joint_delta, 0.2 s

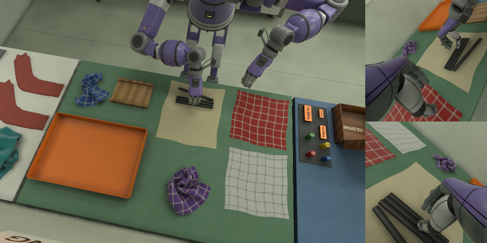R joints 81 24 -69 115 24 -93 65, 484 9 58, 0 0 -100, 99 15 0, 22, tips 15 28 124, 21 65 125, 4 66 125, -13 66 122. L joints 99 89 -71 140 74 -56 26, 392 234 163, 0 1 -100, -86 50 0, 45, tips 15 -17 124, 21 -77 126, 4 -77 125, -12 -78 122. Torso joints 399. Base. Camera 992 16 971, -37 -5 -93, -18 98 2

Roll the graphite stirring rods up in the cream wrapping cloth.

R503499503503504494499501t500499500i500500500m500500500r500500500 L500500500500500500500499t500500500i500501500m500501500r500500500 B500500500
